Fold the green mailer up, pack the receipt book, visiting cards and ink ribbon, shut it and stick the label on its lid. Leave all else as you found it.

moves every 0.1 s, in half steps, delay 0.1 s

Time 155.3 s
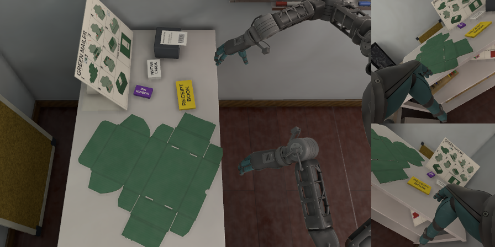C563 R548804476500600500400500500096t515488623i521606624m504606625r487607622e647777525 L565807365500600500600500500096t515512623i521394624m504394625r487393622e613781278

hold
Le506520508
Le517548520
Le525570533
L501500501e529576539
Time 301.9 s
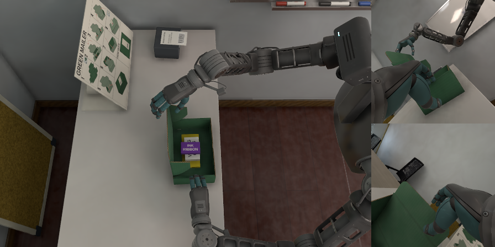C563 R486767397463591480421458456063t515508624i521586625m504586625r487586622e574791466 L513821349489573568505568427049t515485624i522421625m503422625r487420622e604813291

R547520502
R557508502
R562502502 Li498521496m501514498
R564502501
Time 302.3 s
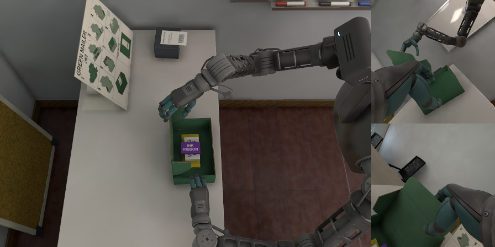C563 R494771397464591480420459456063t515508624i521586625m504586625r487586622e578796468 L513821349489573568505568427049t515485624i522421625m504422625r487420622e604813291

R568510499
R572516497501502499500
R576520496 Lm501514498
R575522494500502500500i501498500 Li499521497
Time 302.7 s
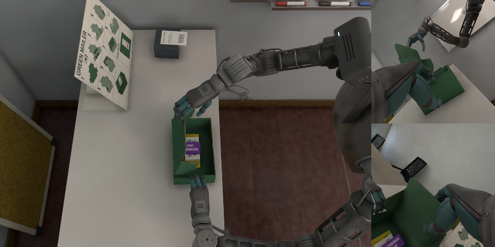C563 R507772397464591481420459457063t515508624i520587625m504586625r487586622e582801471 L513821349489573568505568427049t515485624i521421625m504421625r487420622e604813291

R551516497
Lm501514498
Lm501514498
Ri501497500
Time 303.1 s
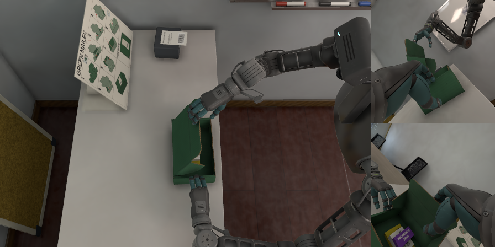C563 R517775397463591481419459458063t515508624i521587625m504586625r487586622e586805473 L513821349488573567505568427050t515485624i521420626m504421625r487420622e604813291

hold
hold
R531518495i500498500
R558536492501502499500
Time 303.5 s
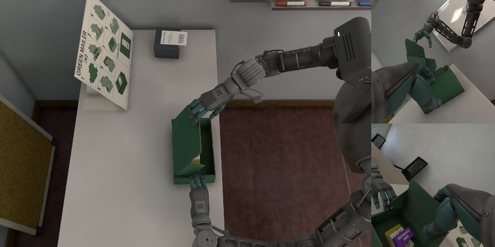C563 R517775397463591481419459458063t515508624i522586625m504586625r487586622e586805473 L513821349489573568505568427050t515485624i521420626m504421625r487420622e604813291

R574548489 Li498522496
R573548490500504500500
R566554489 Lm501514497
R562560488500504500500
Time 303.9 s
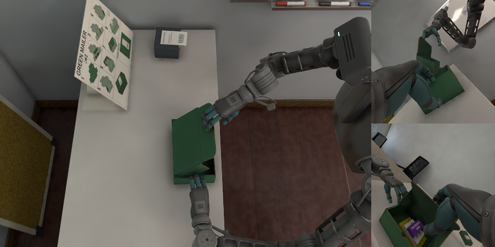C563 R530784395463591482418459459063t515508624i521586625m504586625r487586622e593811475 L513821349489573568505568427050t515485624i521420626m504421625r487420622e604813291

R556564488501504499500
R553566488i500498501 Li499522495m501513497
R546566487500502497500
R542566486
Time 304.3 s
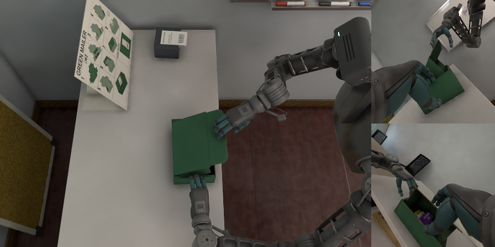C563 R540796392463591483418459461063t515508624i521586626m504586625r487586622e603818477 L513821349489573568505568427050t515485624i521420625m504421625r487420622e604813291

R535566488500502500500
R531564490
R528562490i500499499e539510516
R524558492 Lm500513498
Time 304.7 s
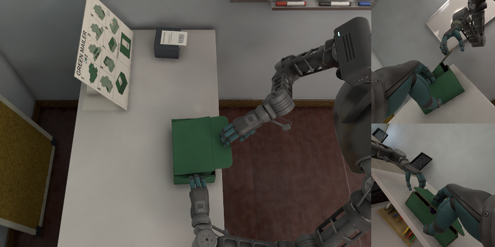C563 R546809390462591483417459462062t515508624i521585626m504586625r487586622e613823479 L513821349489573568505568427050t515485624i521421625m504421625r487420622e604813291

R518552495
R513544498 Li498522496
R506528500i500501500
hold
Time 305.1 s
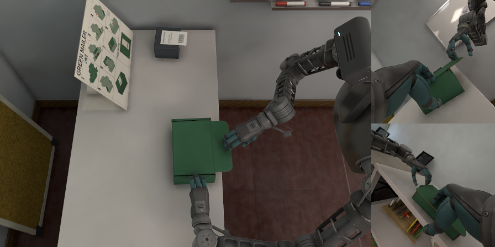C563 R549819388462591483417459462062t515508624i521584625m504587625r487586622e619824482 L513821349489573568505568427050t515485624i521421625m504421625r487420622e604813291

hold
R504502501i500501500 Lm501512498
hold
R503510500
R503524497m500499500 Li499523496
R501536496
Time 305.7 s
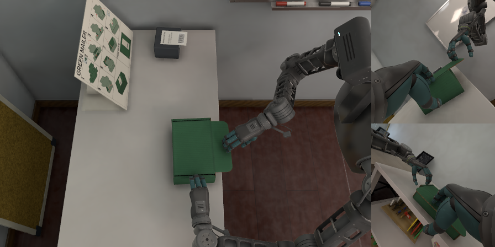C563 R549819388462591483417459462063t515508624i521586625m504586625r487586622e620824482 L513821349489573568505568427050t515485624i520420625m503421625r487420622e604813291

R500544494 Lm502512499
R500544492
R503542484m501498501 Li499523496
R506538481501498496500
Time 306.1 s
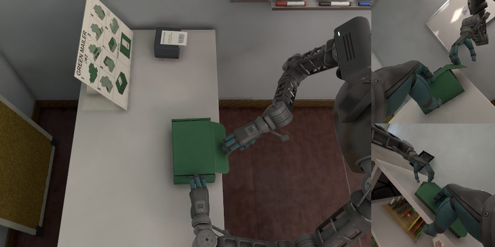C563 R548825387461591483417458463063t515508624i521586625m504586625r487587622e622825483 L513821349489573568505568427050t515485624i521420625m504420625r487420622e604813291

R508538483501498493500m501500500
R505540486501500493500m500501500r501500500
R502542489502500491500 Li499524496
R494532492
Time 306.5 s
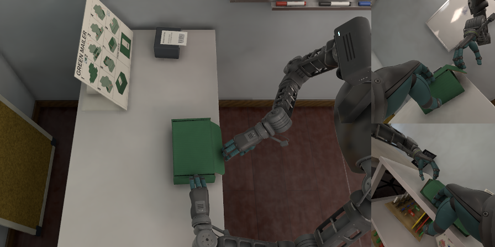C563 R549831384463591484417459462062t515508624i521586625m504585625r487584621e624827480 L513821349488573567505568427050t515485624i521420625m504420625r487420622e604813291

R481512497r500504501
R476492500r500505501
R476476500r499507501e467492495
R479466500m500503500r499509501 Li499525495m500513498
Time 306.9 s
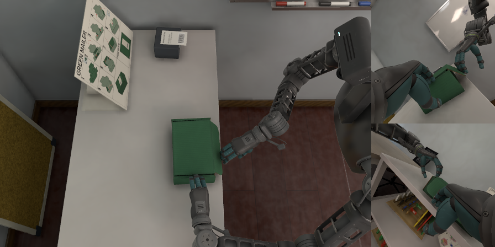C563 R547834383465592485416462462061t515508624i521586625m504583625r489580621e622827478 L513821349488573567506568427051t515485624i521420626m504420626r487420622e604813291

R484462499m500503500r499509500
R490462499r499509500 Lm500514498
R490460499r499509500
R489460501m500499500
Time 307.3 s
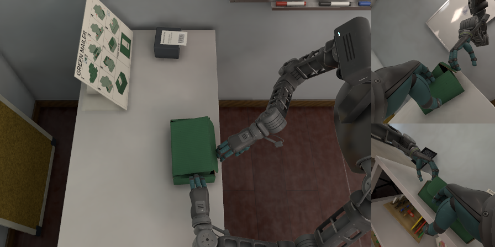C563 R543827383466593485416462462063t515508624i521586625m504587625r488584622e617826477 L513821349488573568505568427050t515485624i520420626m504420625r487420622e604813291

R486458501r499508499 Li500525494m501514497
R479460500
R472466499
R463474499r500504500
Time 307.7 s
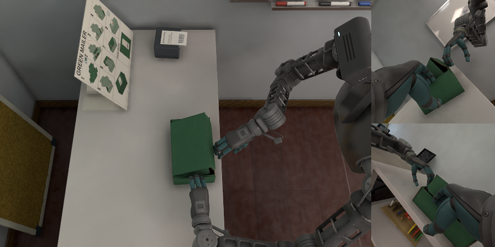C563 R540819383466593484416462462063t515508624i521586625m504586625r487588621e612824474 L512821349488573568505568427050t515485624i521421625m504421625r487420622e604813291

R459482498
R466488499r500502500
R482494500r500502500 Lm500512498
Rr500501500
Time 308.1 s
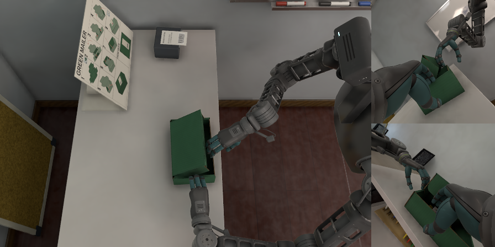C563 R533815382465593485416462462063t515508624i521586625m504586625r487590622e607822472 L512821349489573568506568427049t515485624i521421625m505421625r487420622e604813291

Rr500501500
Rr500499500
R507498501
R535478512501496499500 Lm499512498
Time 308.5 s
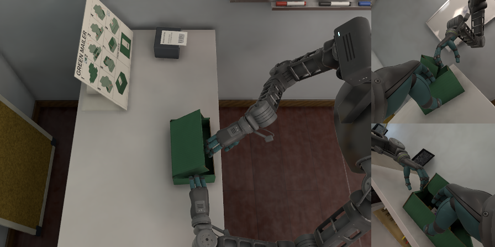C563 R532815382465592485416462462063t515508624i521586625m504586625r488588622e606822472 L512821349489573568506568427049t515485624i521421625m504421625r487420622e604813291

R562452521500494497500e501492525
R568430526501490496500r499500500e490486520
R555418522503490494500e472482504
R531408514504490493500e447474482 Li500524495m500511499
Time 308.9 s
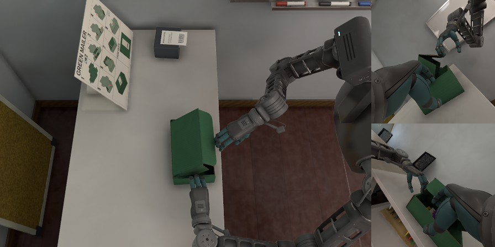C563 R542805386467593483417463457063t515508624i521586625m504586625r487587622e606821475 L513821349489573568505568427049t515485624i520421625m504421625r487420622e604813291

R509406505505490491500r500499500
R474424496506492490500
R444452488506494490500
R418476481505498488500
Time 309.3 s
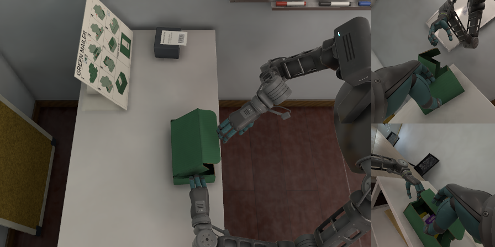C563 R541788386474595485418470451063t515508624i521586625m504586625r487587622e594814470 L513821349489573567505568427050t515485624i521421625m504421625r487420622e604813291

R404488479505500491500e441440485
R397494478505500491500e440432492 Li500525496m500511499
R403496480505500491500e443426500
R438500485e466452499
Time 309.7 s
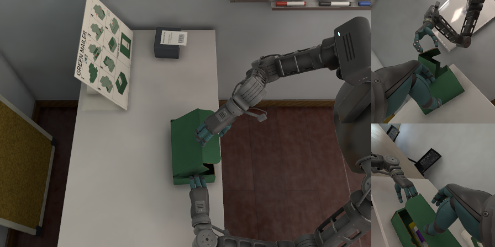C563 R521786382481598489417478449063t515508624i521586625m504586625r487587622e582803465 L512821349488573567505568427050t515485624i521420626m504421625r487420622e604813291

R477500496
hold
Li499525494
hold
